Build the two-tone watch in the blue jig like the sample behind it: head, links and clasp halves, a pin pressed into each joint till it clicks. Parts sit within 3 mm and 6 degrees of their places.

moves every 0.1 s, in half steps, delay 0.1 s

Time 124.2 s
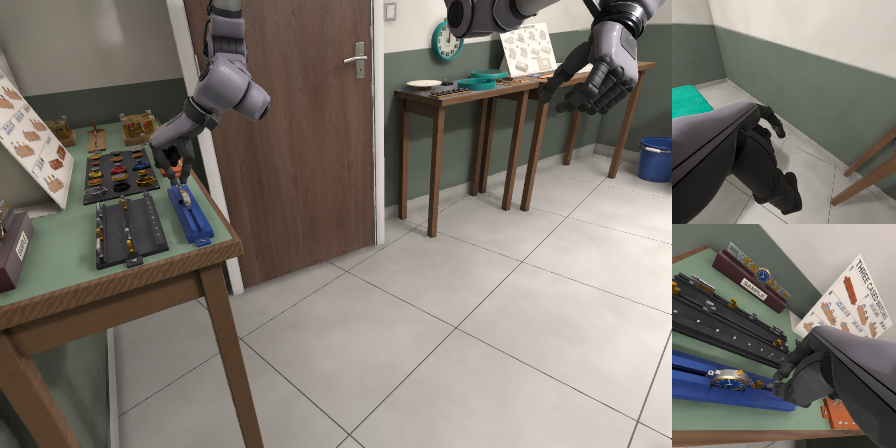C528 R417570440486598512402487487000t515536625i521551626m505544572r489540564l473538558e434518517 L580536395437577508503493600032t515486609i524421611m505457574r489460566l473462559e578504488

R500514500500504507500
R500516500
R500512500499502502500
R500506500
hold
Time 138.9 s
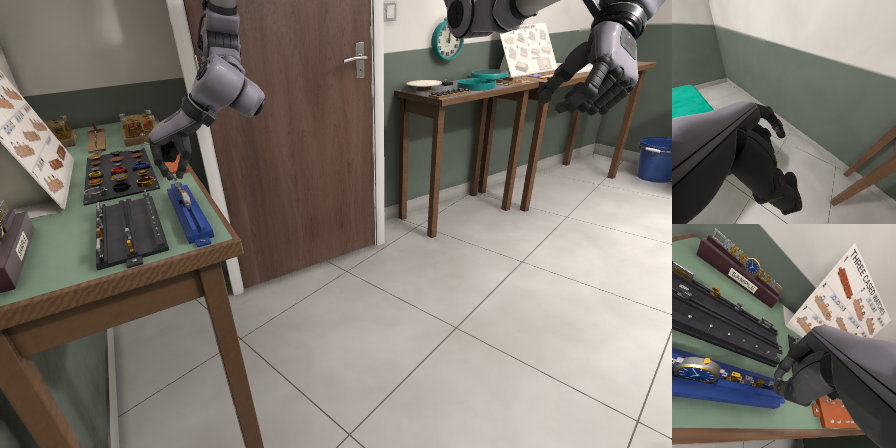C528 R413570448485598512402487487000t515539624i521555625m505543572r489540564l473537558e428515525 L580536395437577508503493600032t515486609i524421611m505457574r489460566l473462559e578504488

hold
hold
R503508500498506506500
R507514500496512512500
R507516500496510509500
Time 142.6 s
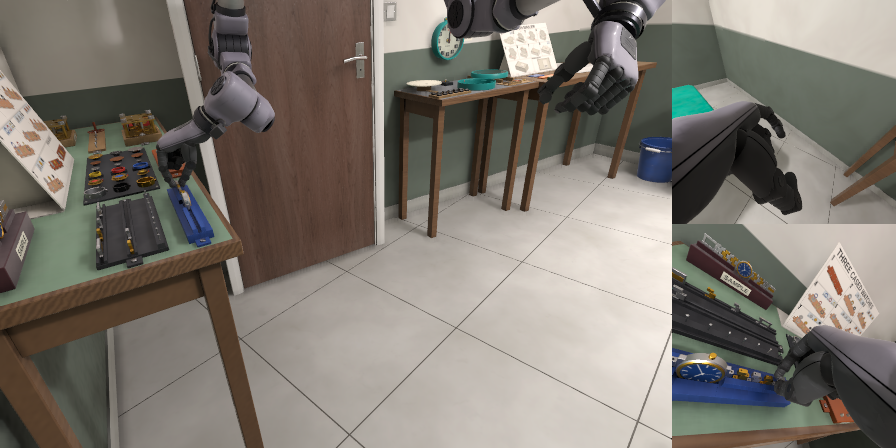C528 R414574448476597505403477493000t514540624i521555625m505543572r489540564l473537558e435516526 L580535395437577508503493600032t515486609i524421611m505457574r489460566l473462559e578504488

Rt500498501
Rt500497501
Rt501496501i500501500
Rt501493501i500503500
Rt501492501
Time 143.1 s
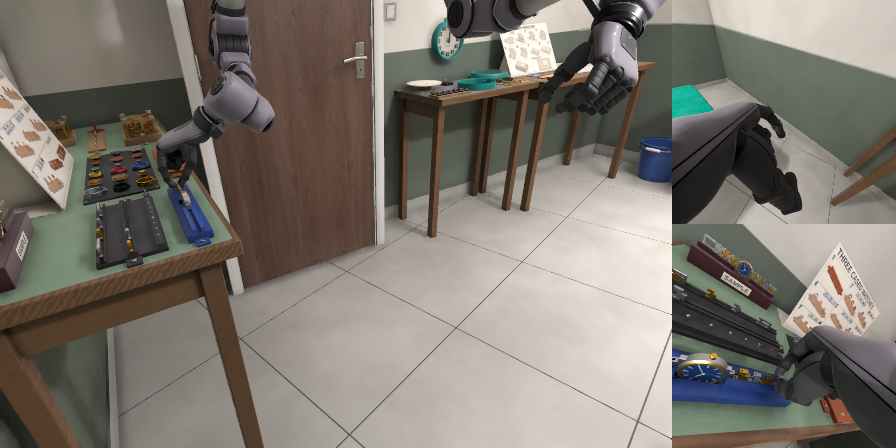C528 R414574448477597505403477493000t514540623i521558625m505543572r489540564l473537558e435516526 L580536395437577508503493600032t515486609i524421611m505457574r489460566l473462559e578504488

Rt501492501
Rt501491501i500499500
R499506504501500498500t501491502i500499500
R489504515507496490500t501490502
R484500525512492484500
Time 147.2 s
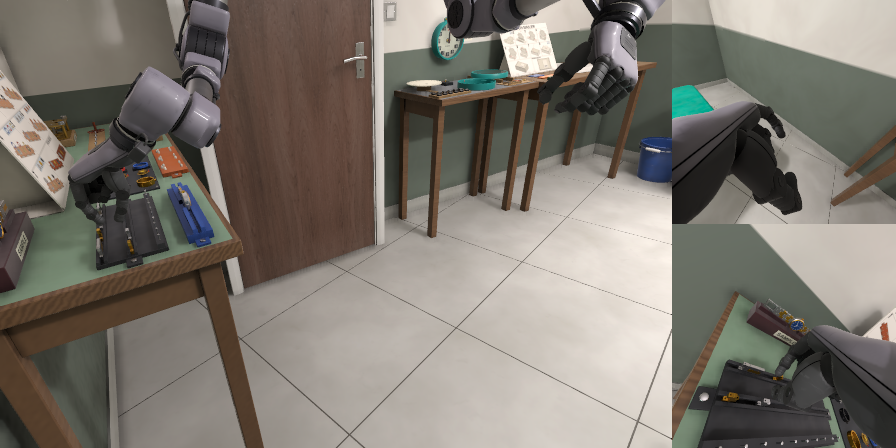C528 R403569395486598512402487487004t515532624i522560625m505543574r489540566l473537559e433515476 L580536395437577508503493600032t515486609i524421611m505457574r489460566l473462559e578504488

R489524467
R498534489
R500534497
R500520500
hold
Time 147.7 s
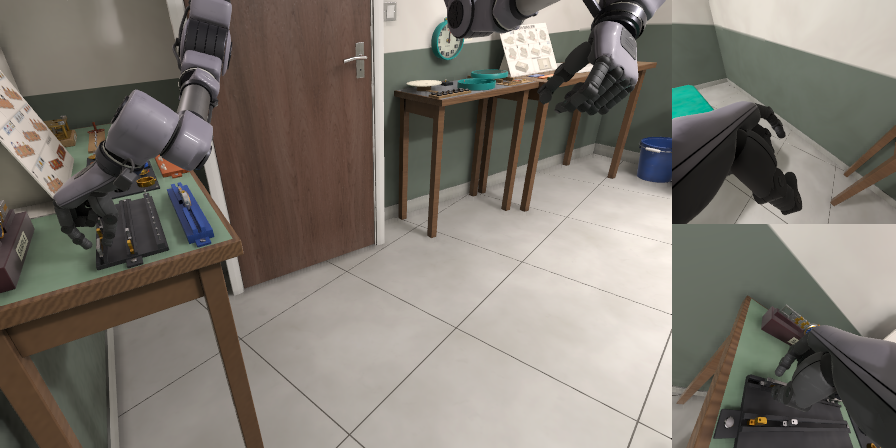C528 R401576388485598512402487487004t515532624i522560625m505543574r489540566l473537559e437512466 L580536395437577508503493600032t515486609i524421611m505457574r489460566l473462559e578504488

hold
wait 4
R500502503
Rt500502500i500499500
Rt500505500i499496500
hold
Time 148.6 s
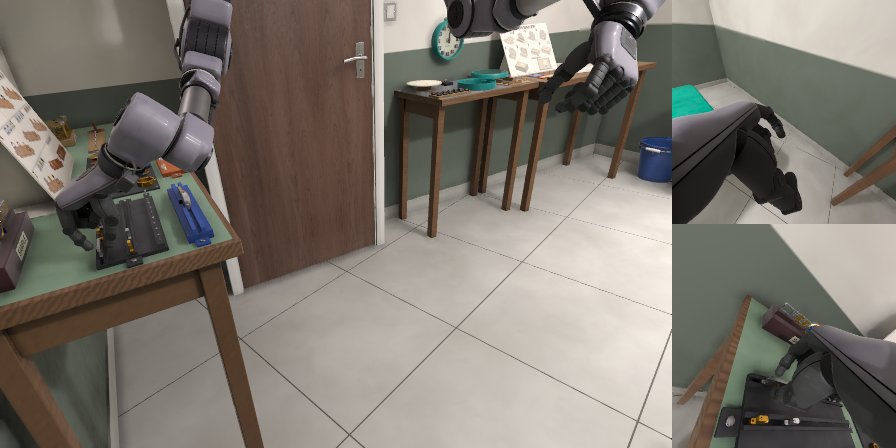C528 R401576389485598512402487487004t515533624i522560625m505543574r489540566l473537559e437512466 L580536395437577508503493600032t515486609i524421611m505457574r489460566l473462559e578504488

Rt500505500i499495500
Rt500505500i499495500
Rt500505500i499495500
Rt501502499i500498499
Rm500500499r500500499l500500499
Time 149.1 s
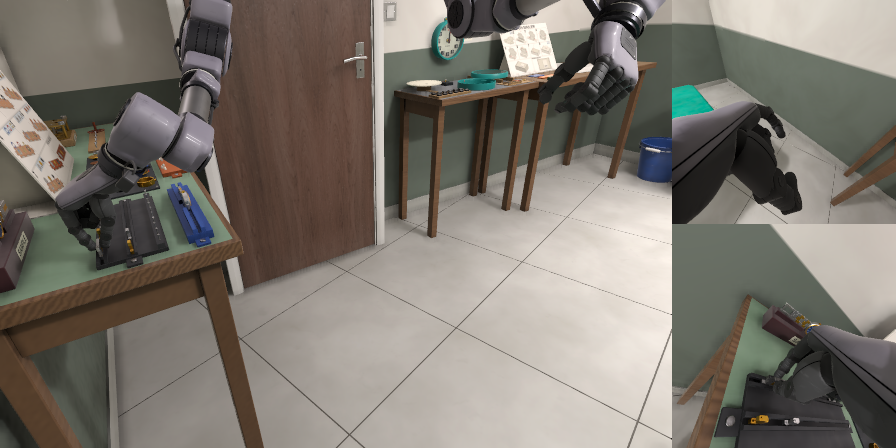C528 R401576388485598512402487487000t514539625i521554626m505543574r489540566l473537559e438512466 L580536395437577508503493600032t515486609i524421611m505457574r489460566l473462559e578504488

hold
Rm500500498
hold
hold
R500480500
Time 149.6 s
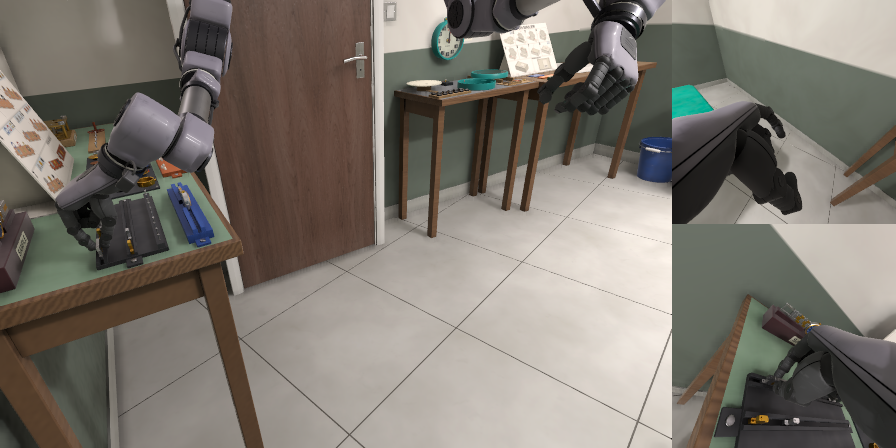C528 R401576389485598512402487487000t515538624i521555626m505544572r489540565l473537558e437512466 L580536395437577508503493600032t515486609i524421611m505457574r489460566l473462559e578504488

R500462503
R503458517
R506466536
R513482564
R516494586
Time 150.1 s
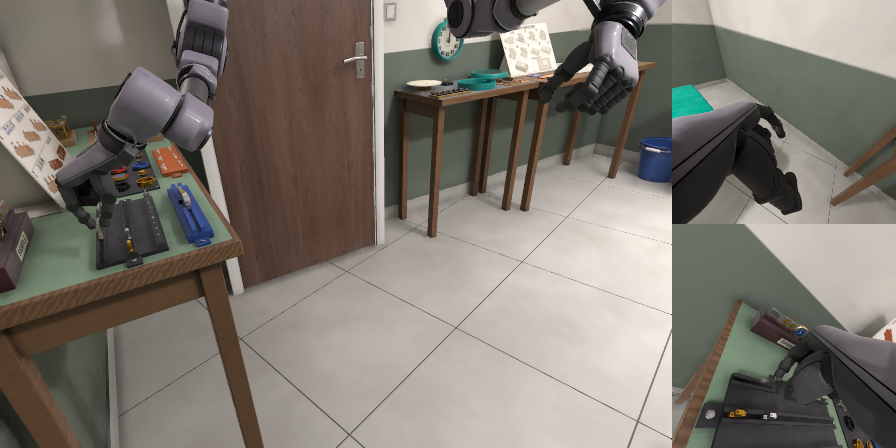C528 R402568394485598511402487487000t515538624i521555626m505543572r489540565l473537558e433514472 L580535395437577508503493600032t515486609i524421611m505457574r489460566l473462559e578504488

R519502599
R519502599
R521502597
R522502598
R521502597
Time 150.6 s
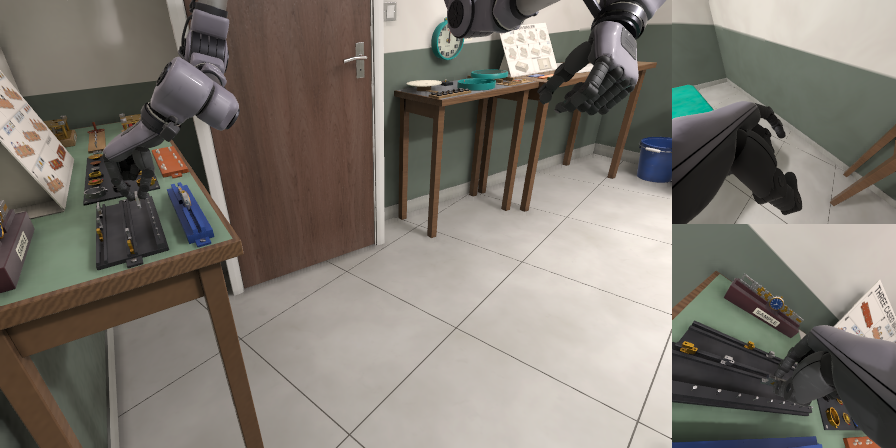C528 R407568420485598511402487487000t515538624i521555626m505543572r489540565l473537558e427517497 L580536395437577508503493600032t515486609i524421611m505457574r489460566l473462559e578504488

R522500598
R521500593
R520502587
R514508562
R507514535
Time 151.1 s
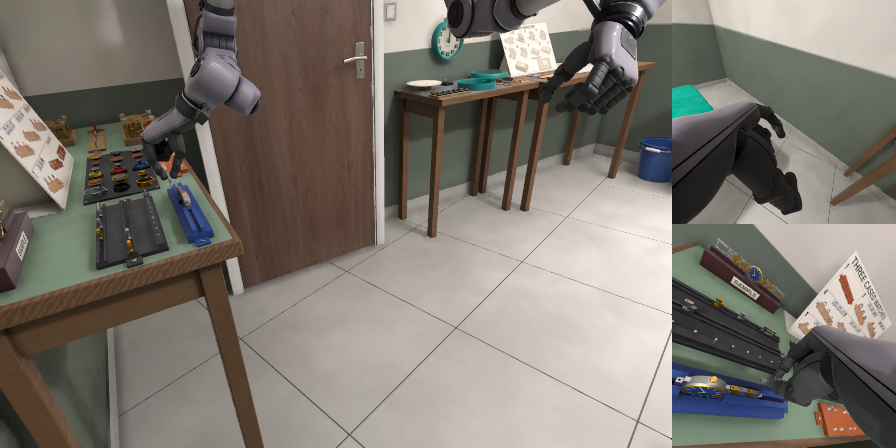C528 R412568445485598511402487487000t515538624i521555626m505543572r489540565l473537558e427515521 L580536395437577508503493600032t515486609i524421611m505457574r489460566l473462559e578504488

R503510512
Rt500501500r500500499l500500499
hold
hold
hold
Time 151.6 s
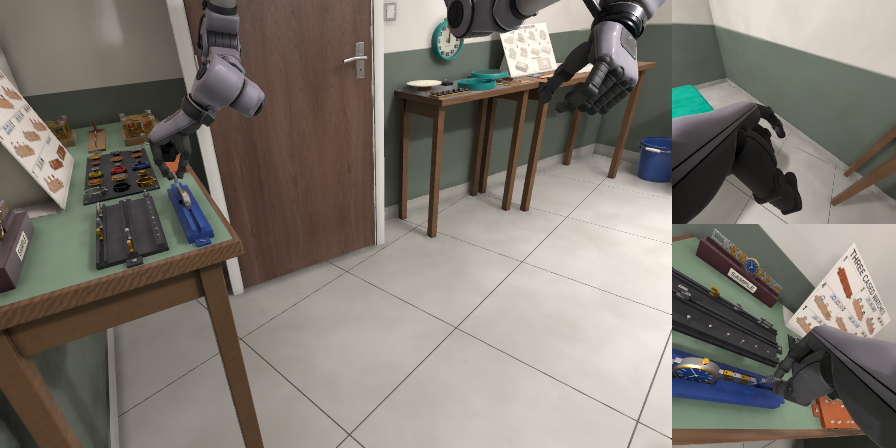C528 R413570448485598512402487487000t515538625i521555626m505543572r489540564l473537558e428515525 L580536395437577508503493600032t515486609i524421611m505457574r489460566l473462559e578504488

hold
hold
R501508498507498498500
R501516496512496497500
R501516496
R500512500
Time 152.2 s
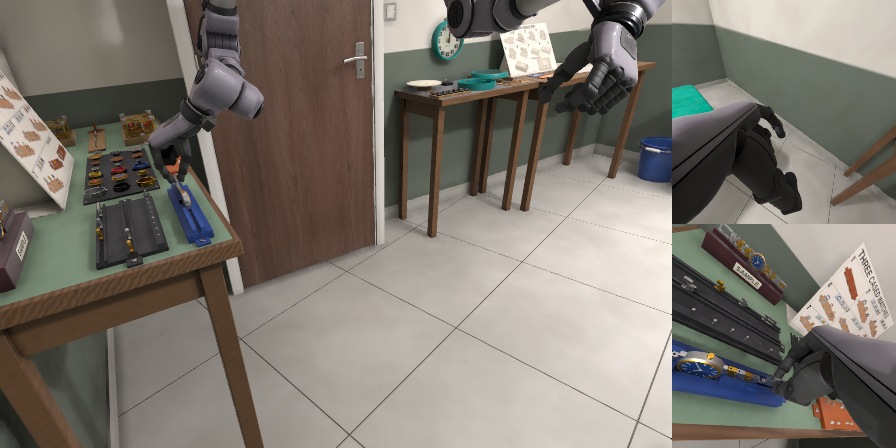C528 R413572447486598517402489484000t515538625i521555626m505543572r489540564l473537557e428515523 L580536395437577508503493600032t515486609i524421611m505457574r489460566l473462559e578504488

R500508503
Rt500502499
hold
hold
hold
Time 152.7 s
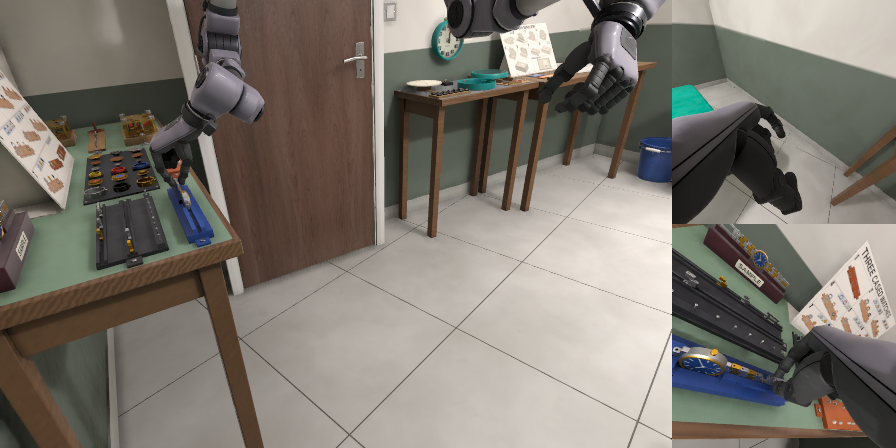C528 R413573448486598517402489484000t515538624i521555626m505543572r489540564l473537557e429515523 L580536395437577508503493600032t515486609i524421611m505457574r489460566l473462559e578504488

hold
hold
R500504500
R500508500t500501500i500499500
R500506500
Rt500499500i500501500
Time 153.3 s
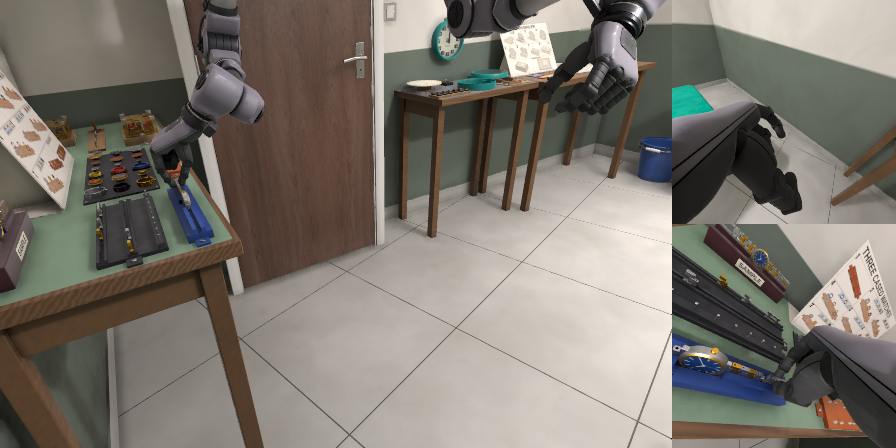C528 R413574448486598517402489484000t514538624i521555626m505543572r489540564l473537557e429516523 L580536395437577508503493600032t515486609i524421611m505457574r489460566l473462559e578504488

hold
Rt500499500i500501500
Rt500498500i500502500
Rt500496500i500504500m500500501r500500501l500500501
Ri500504500
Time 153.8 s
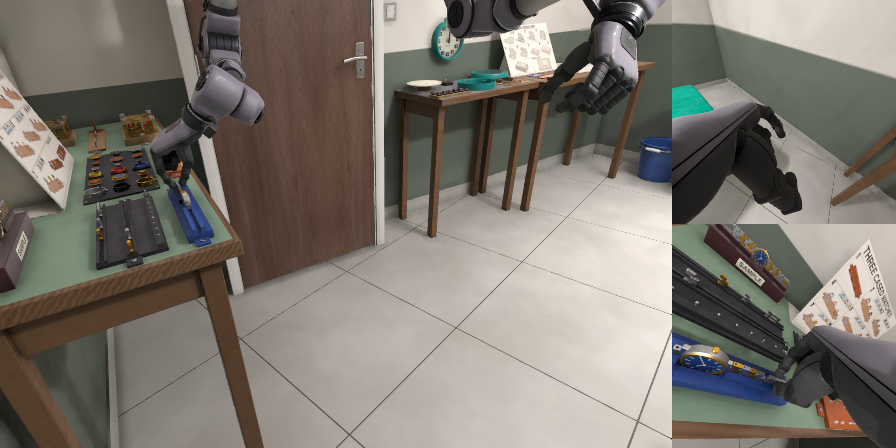C528 R413574448486598517402489484000t514536624i521556626m505543572r489540564l473537557e429516523 L580536395437577508503493600032t515486609i524421611m505457574r489460566l473462559e578504488

Rm500500502r500500502l500500501
Rt501499500l500500501
R499500502
R493500512499500502500l500500501
R488500523496502502500
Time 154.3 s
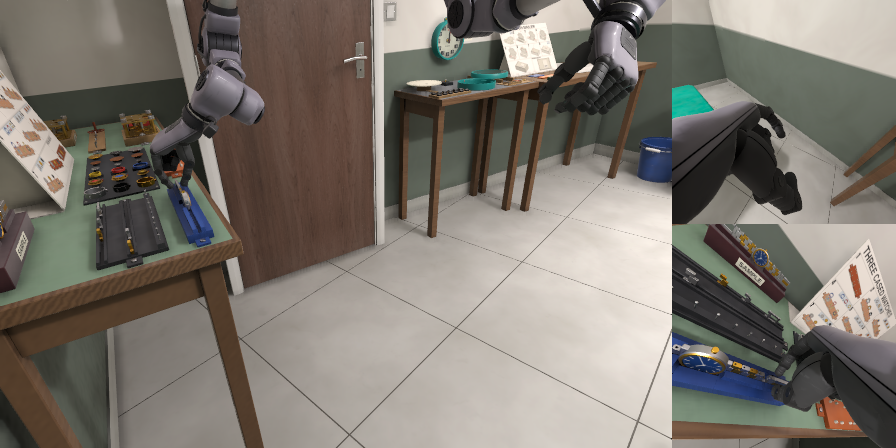C528 R413574448486598516402489484004t515533624i522560626m505543574r489540566l473537559e429516523 L580536395437577508503493600032t515486609i524421611m505457574r489460566l473462559e578504488

R486502532492502501500
R489502532492502501500
R504500525
R519500514
R516500505
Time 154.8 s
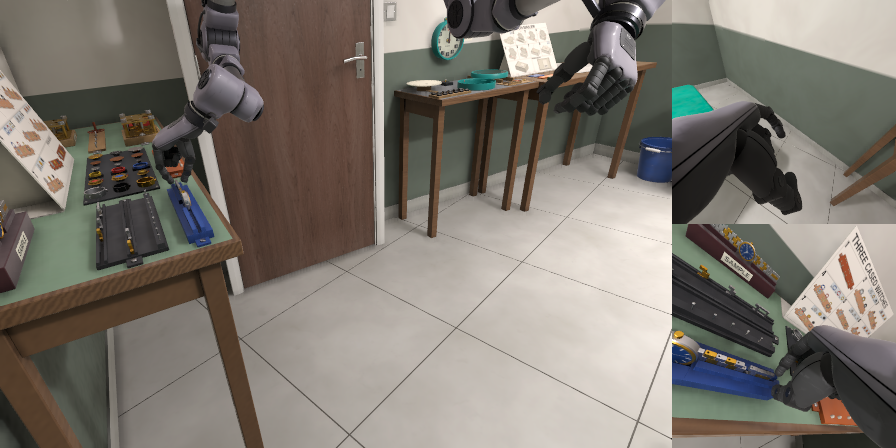C528 R411574455485598512402487486004t515533624i522560626m505543574r489540566l473537560e427512531 L580536395437577508503493600032t515486609i524421611m505457574r489460566l473462559e578504488

R506500502
hold
hold
R503502492
R507502488
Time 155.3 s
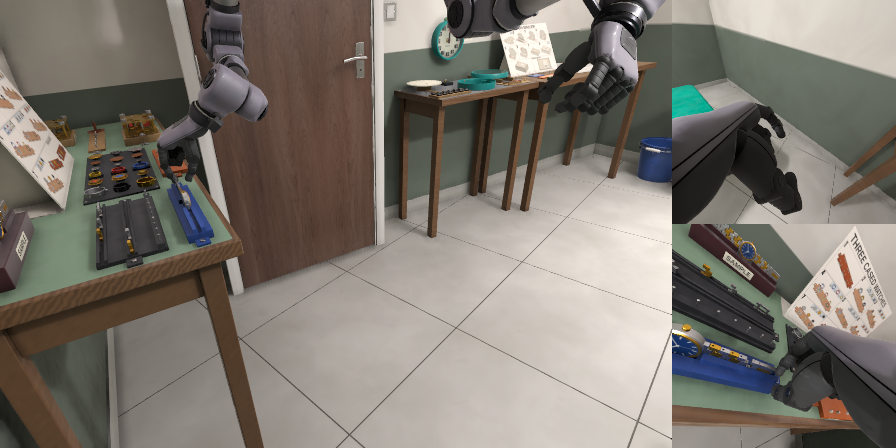C528 R413575456485598512402487486004t515533624i522560626m505543574r489540566l473537560e429513532 L580536395437577508503493600032t515486609i524421611m505457574r489460566l473462559e578504488

R507502488
R504502491
R502500494
hold
hold
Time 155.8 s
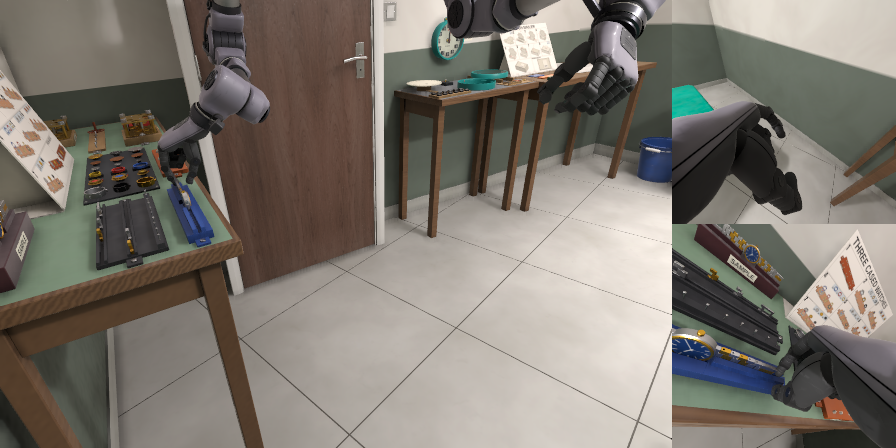C528 R414575453485598512402487487004t515533624i522560626m505543574r489540566l473537560e431514530 L580536395437577508503493600032t515486609i524421611m505457574r489460566l473462559e578504488

R500500500
hold
R499494502
R498486503i500501500
R493476492
R488470476
R479478447
R471492424i500499500
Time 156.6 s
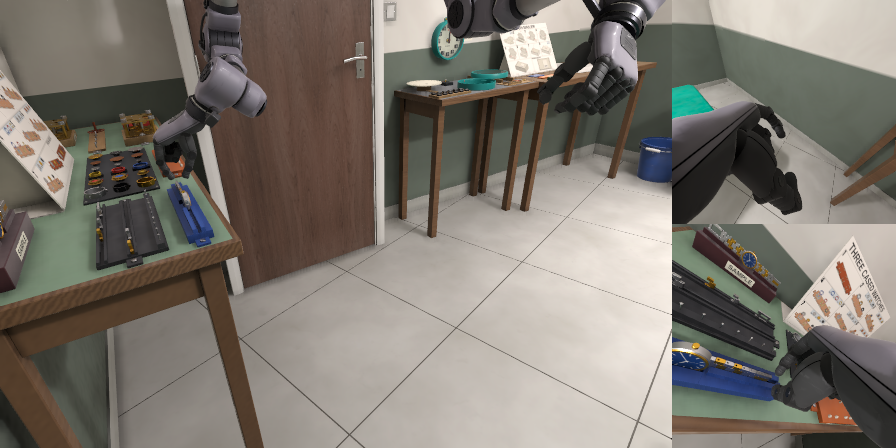C528 R413570451485598512402487486004t515533624i522561626m505543574r489540566l473537560e428514528 L580536395437577508503493600032t515486609i524421611m505457574r489460566l473462559e578504488

R466498411
R464498407
R465498410
R465500410
R466500408
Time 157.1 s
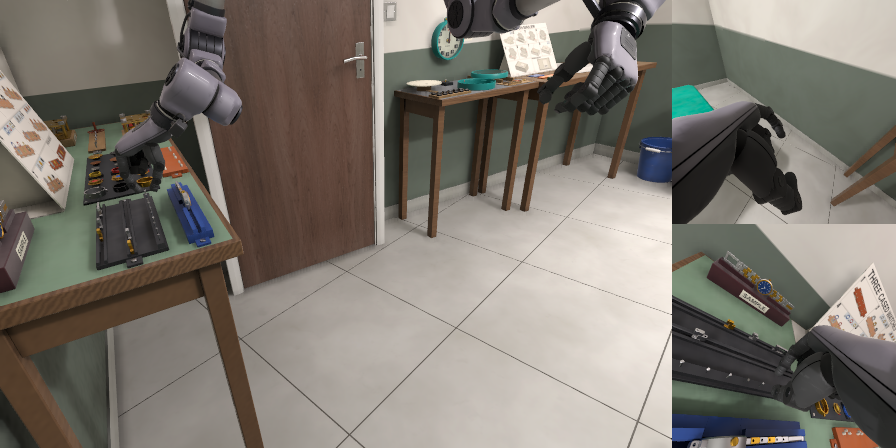C528 R404569428485598512402487487004t515533624i522560626m505543574r489540566l473537560e422515506 L580536395437577508503493600032t515486609i524421611m505457574r489460566l473462559e578504488

R466500408
R467498414
R471502424
R481514449
R491526476
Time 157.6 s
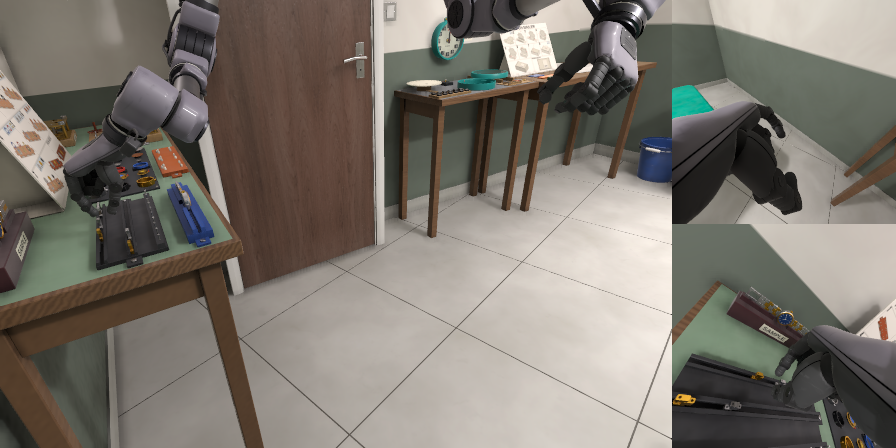C528 R396569404486598513402487487004t515533624i522560626m505543574r489540566l473537560e424514483 L580536395437577508503493600032t515486609i524421611m505457574r489460566l473462559e578504488

R498534493
R501532498
R500520500
hold
hold
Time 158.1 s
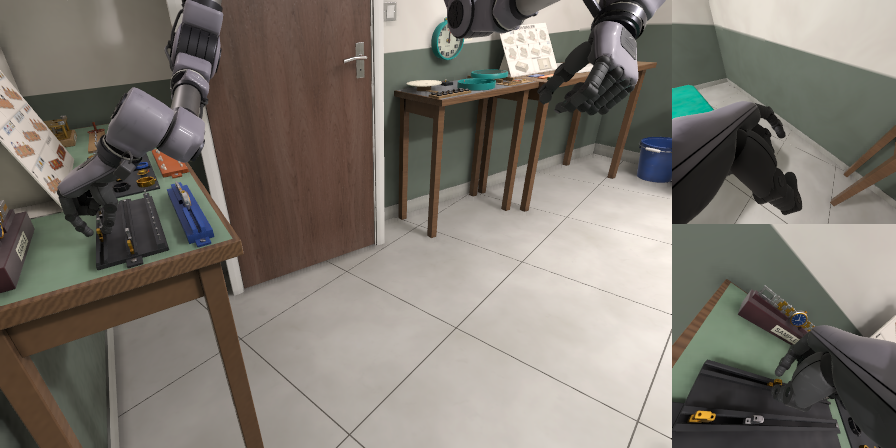C528 R394576401485598512402487487004t515533624i522560626m505543574r489540566l473537560e428514479 L580536395437577508503493600032t515486609i524421611m505457574r489460566l473462559e578504488

hold
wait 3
Rt500503500i500496500
Rt500504500i500494500
Rt500504500i500494500
Rt500504500i500494500
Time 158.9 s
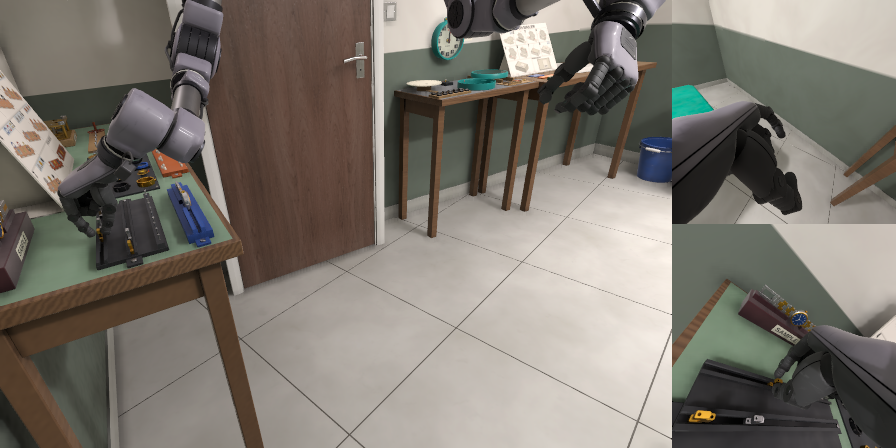C528 R394576401485598512402487486000t515536624i521556626m505543574r489540566l473537560e428514479 L580536395437577508503493600032t515486609i524421611m505457574r489460566l473462559e578504488

Rt500504500i500495499
Rt500501500i500497499
Rm500500499r500500499l500500499
hold
Rm500500498r500500498
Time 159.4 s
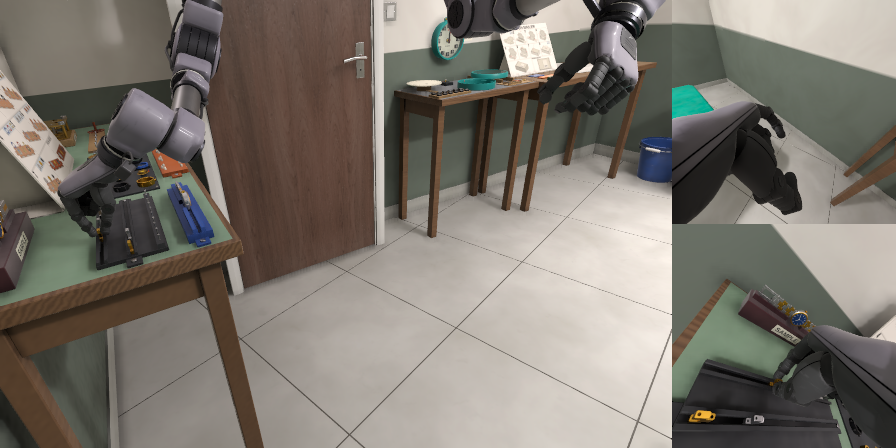C528 R394576401485598512402487486000t515537625i521553626m505543574r489540565l473537559e428514479 L580536395437577508503493600032t515486609i524421611m505457574r489460566l473462559e578504488

Rl500500499
hold
R500488500
R500468500
R501458498501492498500
R502464497504476495500
R504474495507452490500
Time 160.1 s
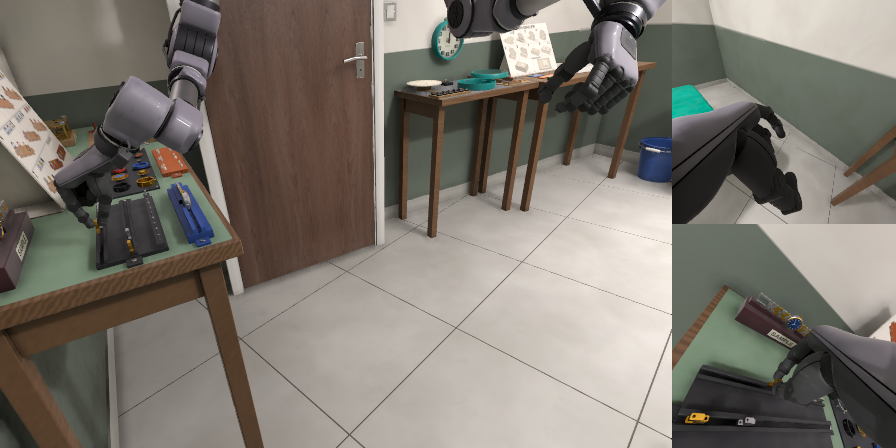C528 R395571401485598512402487484000t515537625i521553626m505543572r489540564l473537558e425514480 L580536395437577508503493600032t515486609i524421611m505457574r489460566l473462559e578504488

R506486495511428488500
R512492497514410488500
R520492503515398486500
R528492509515394489500
R537494514513394492500
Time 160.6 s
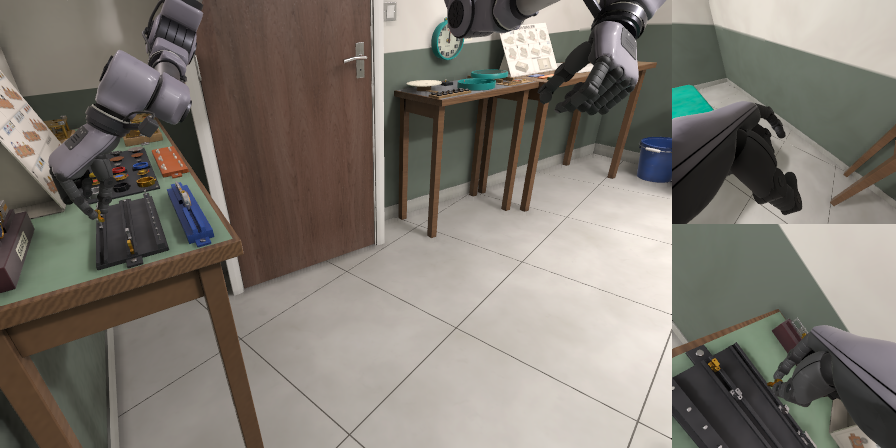C528 R398567400486598514435501424000t515537625i521553626m505543572r489540564l473537558e408507493 L580536395437577508503493600032t515486609i524421611m505457574r489460566l473462559e578504488

R545496520510394493500
R547496527509394494500
R546496529506398495500
R543496526504406495500
R541498522502412494500
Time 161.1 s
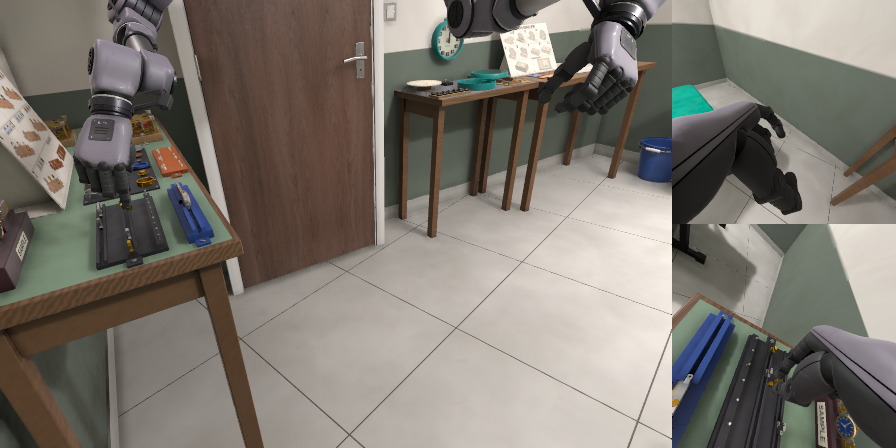C528 R409565406479598507525512404000t515537625i521553626m505543572r489540564l473537558e390491501 L580536395437577508503493600032t515486609i524421611m505457574r489460566l473462559e578504488

R537500520500420493500
R536502519500426493500
R534502518500432493500
R531504515503434490500
R530506517502434487500
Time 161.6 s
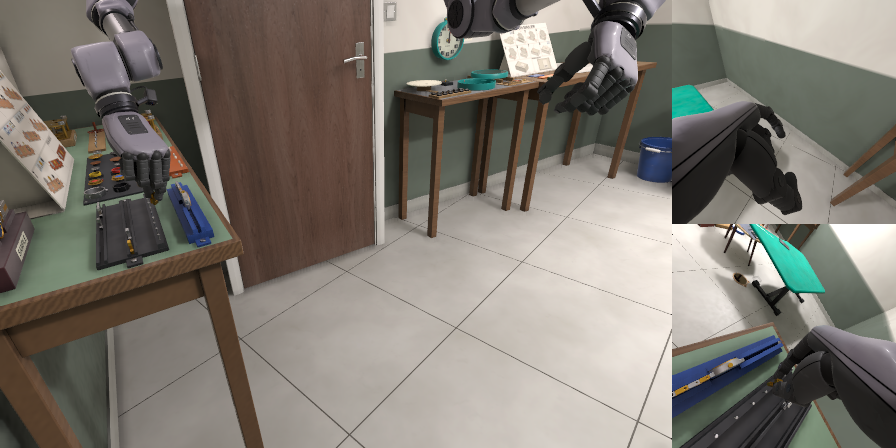C528 R419565411483598493584510446000t515537625i521553626m505543572r489540564l473537558e382481496 L580536395437577508503493600032t515486609i524421611m505457574r489460566l473462559e578504488

R530506520499434482500
R529508524498434476500
R525512521497444473500
R518518516498458476500
R510516510498476486500
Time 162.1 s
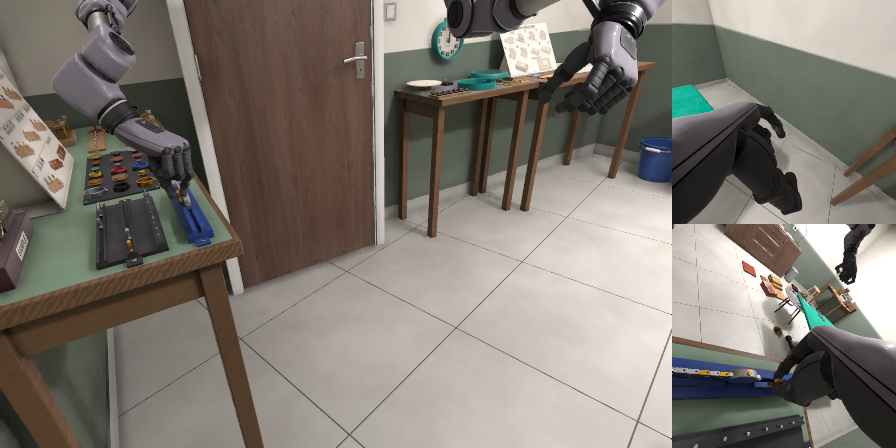C528 R427568417507599487600494502000t515537625i521553626m505543572r489540564l473537558e385484489 L580536395437577508503493600032t515486609i524421611m505457574r489460566l473462559e578504488

R505510504499490494500
R500502500501498498500
hold
hold
hold
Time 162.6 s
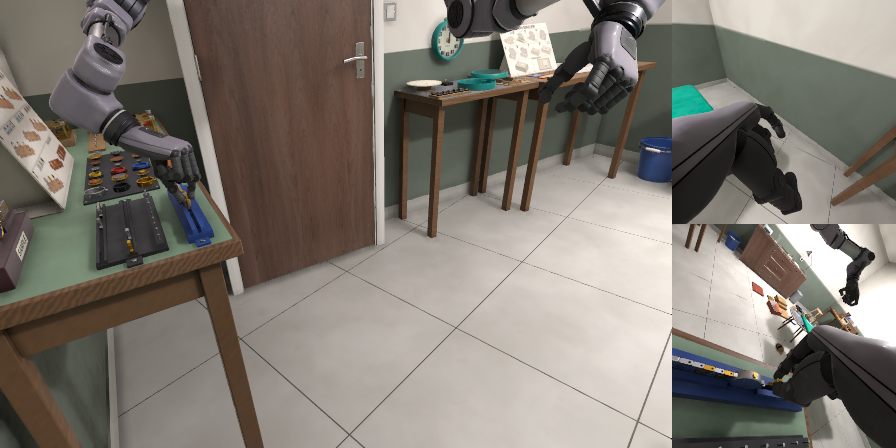C528 R429570418515598488598487513000t515536625i521553626m505543572r489540564l473537558e388488488 L580536395437577508503493600032t515486609i524421611m505457574r489460566l473462559e578504488

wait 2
R500508500498498499500
R497514500496496495500
R499516502
R500512500498498499500
R500508500
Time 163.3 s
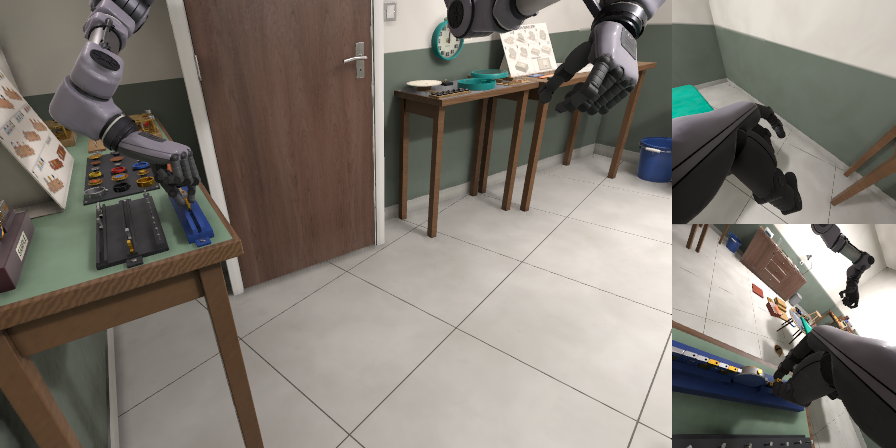C528 R429572418517598487598485515000t515536625i521553626m505543572r489540564l473537558e390490488 L580536395437577508503493600032t515486609i524421611m505457574r489460566l473462559e578504488

R500502500
hold
hold
hold
hold
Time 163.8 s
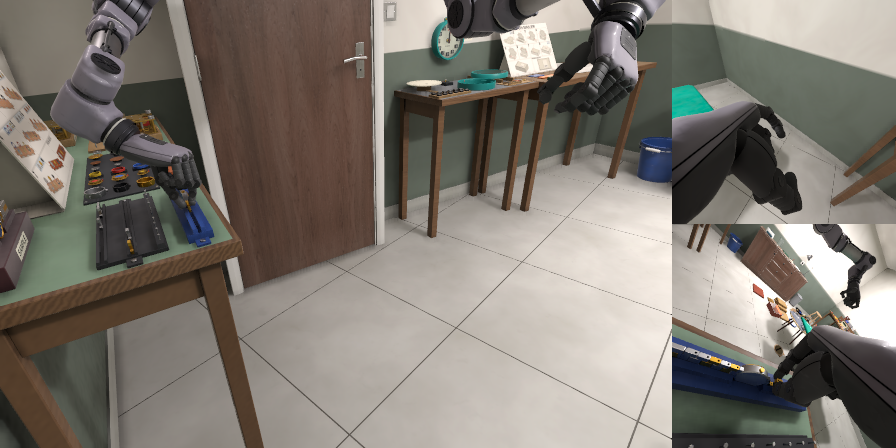C528 R429573418517598486598485516000t515536625i521553626m505543572r489540564l473537558e391491488 L580536395437577508503493600032t515486609i524421611m505457574r489460566l473462559e578504488

hold
R500506500
R500510500i500499499
R500508500t500501500i500499500
R500502500t500499500i500501500
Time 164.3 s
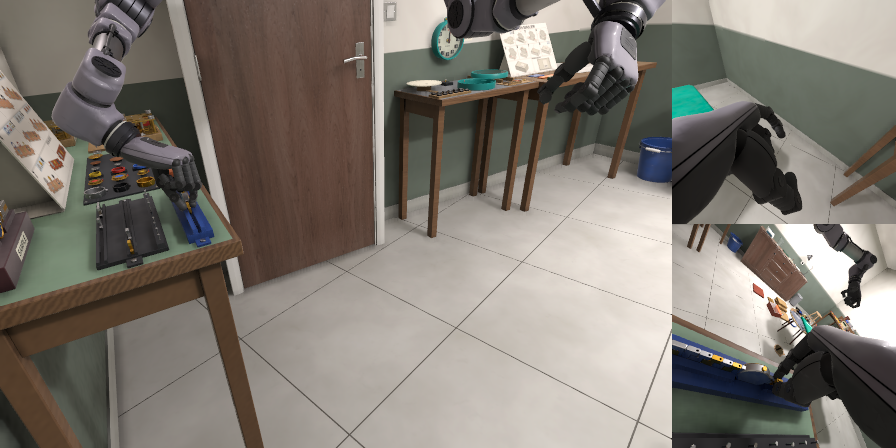C528 R429574418517598486598485516000t515536625i521553626m505543572r489540564l473537558e391492488 L580536395437577508503493600032t515486609i524421611m505457574r489460566l473462559e578504488

hold
Rt500498500i500501500
Rt500498500i500502500
Rt500496500i500503500
Rt500493500i500507500m500500501r500500501
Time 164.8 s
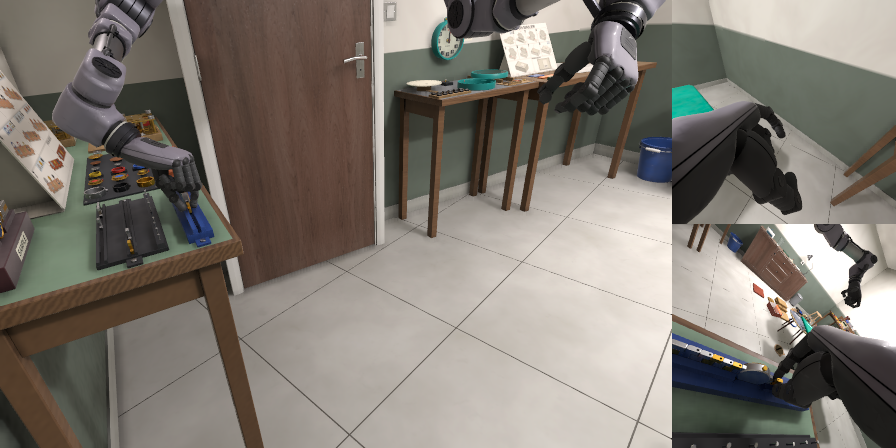C528 R429575418517598486598485516000t515535625i521555626m505543572r489540564l473537558e392492488 L580536395437577508503493600032t515486609i524421611m505457574r489460566l473462559e578504488

Rt500495500i500505500l500500501
Rt500499500m500500502r500500502
R500498500t500502500l500500501
R498482499t500503500l500500501
R490468497
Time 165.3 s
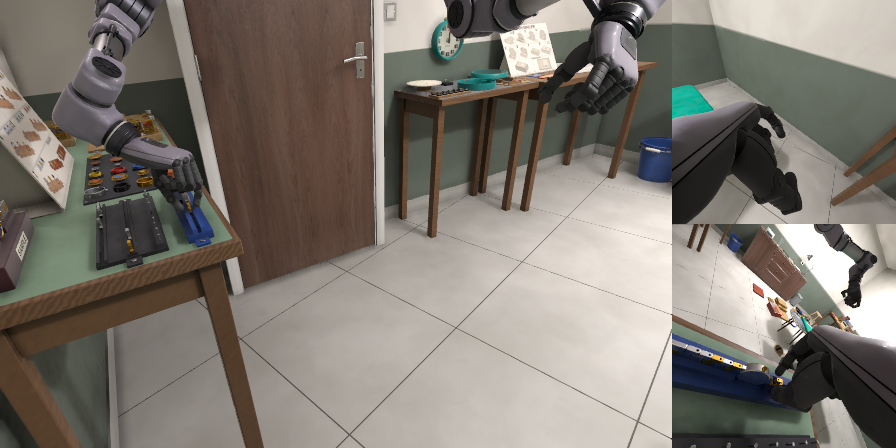C528 R429574418517598486598485516006t515531625i522561626m505543574r489540566l473537559e391492488 L580536395437577508503493600032t515486609i524421611m505457574r489460566l473462559e578504488

R462472494
R435486490502502501500
R416494486
R409498483502502501500
R404500482
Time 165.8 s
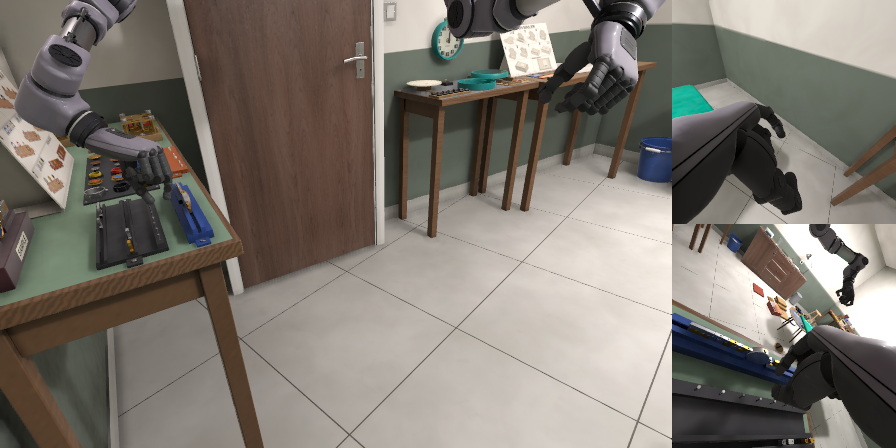C528 R414569416516598487598486515005t515532625i522561626m505543574r489540566l473537560e386484484 L580536395437577508503493600032t515486609i524421611m505457574r489460566l473462559e578504488

R406502483500500503500
R413502483502502504500
R422504485
R447516491
R474528495
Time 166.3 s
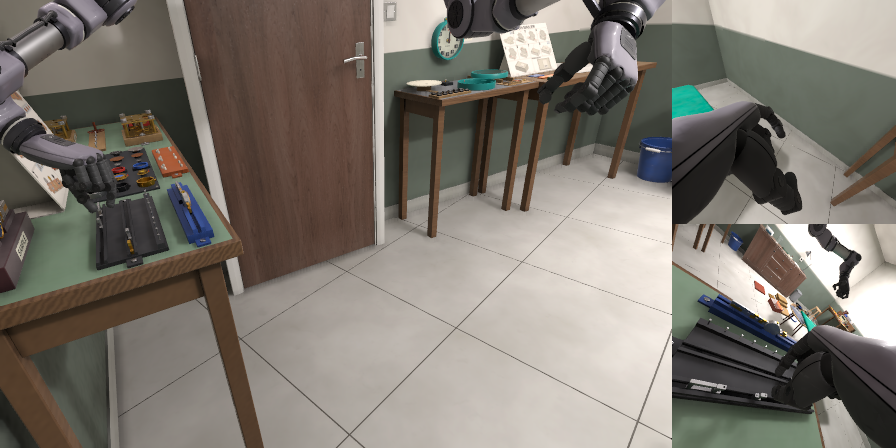C528 R391569411515598488598487513005t515532625i522561626m505543574r489540566l473537560e391485473 L580536395437577508503493600032t515486609i524421611m505457574r489460566l473462559e578504488

R491534498
R498532499
R503520500
hold
hold
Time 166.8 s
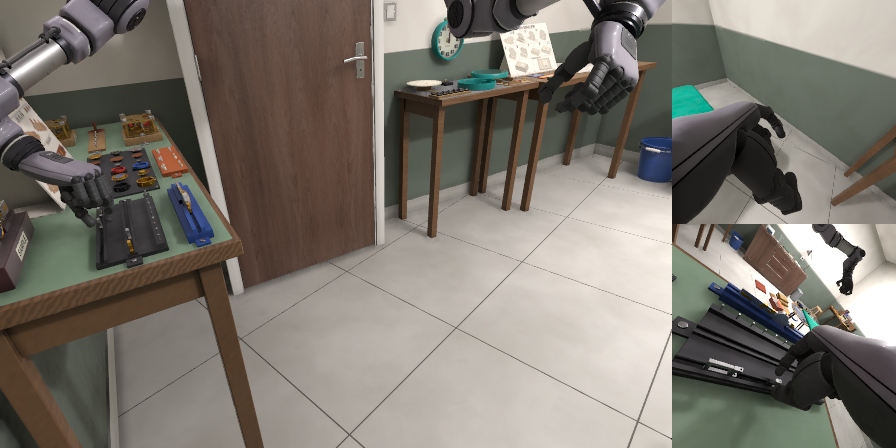C528 R389576411515598488598487513005t515532625i522561626m505543574r489540566l473537560e400488462 L580536395437577508503493600032t515486609i524421611m505457574r489460566l473462559e578504488

hold
hold
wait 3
R499502502t501503500i500497500
Rt500506500i499494500
R500500500t500506500i499494500
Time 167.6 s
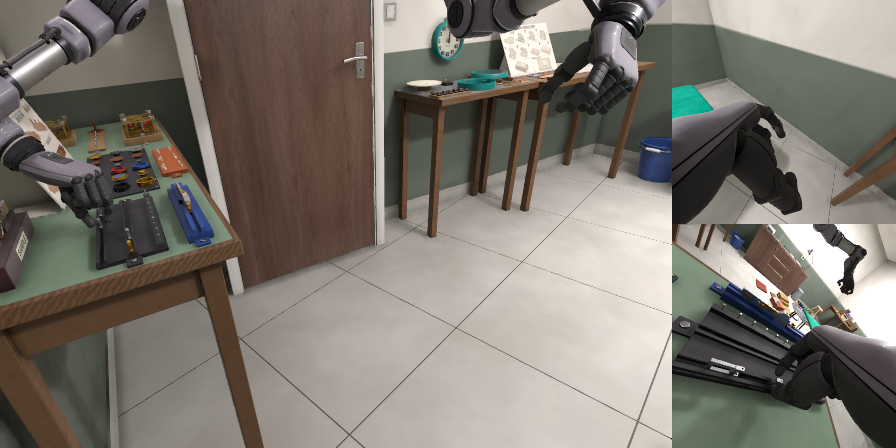C528 R389577411514598488598487513002t515534625i521559626m505543574r489540566l473537560e400488462 L580536395437577508503493600032t515486609i524421611m505457574r489460566l473462559e578504488

Rt500506500i499493500
Rt500506499i499494499
Rt501502499i500496499
Rm500500499r500500499l500500499
Rm500500498
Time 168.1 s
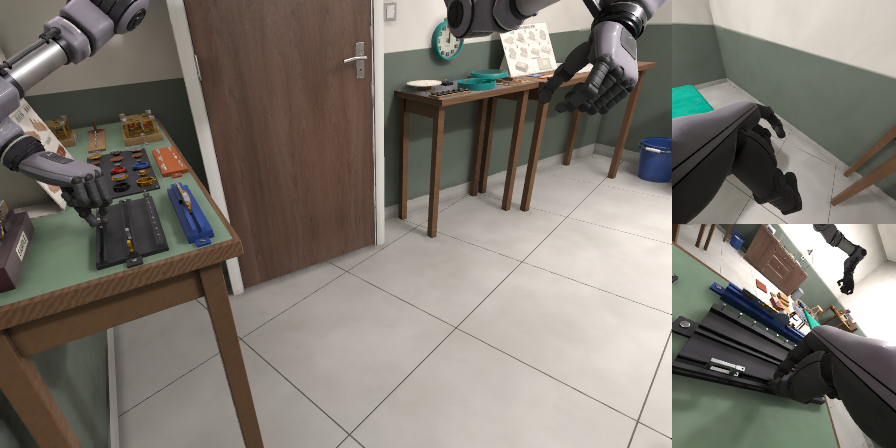C528 R389576411514598488598487513000t514538625i521554626m505543574r489540566l473537560e400488462 L580536395437577508503493600032t515486609i524421611m505457574r489460566l473462559e578504488

Ri500498499r500500498
R498496499t500503499l500500499
R498478499
R498460499500502503500
R514456495505506514500
